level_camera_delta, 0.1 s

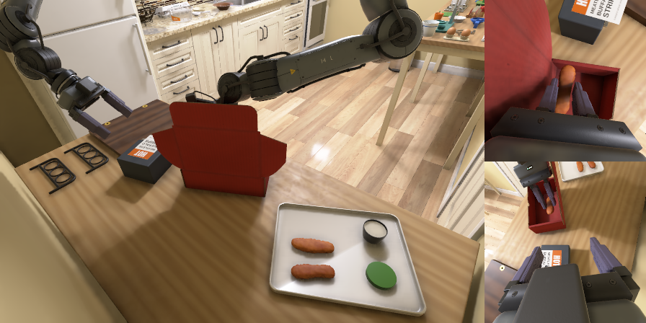R -349 347 597, 68 72 -15, -22 0 -98, 94. L -133 455 598, -49 87 -3, 21 15 97, 30. Base. Camera 1430, -4 64 77, 100 6 0

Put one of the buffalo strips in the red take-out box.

R500500500 L500532501500500500498 B500500500
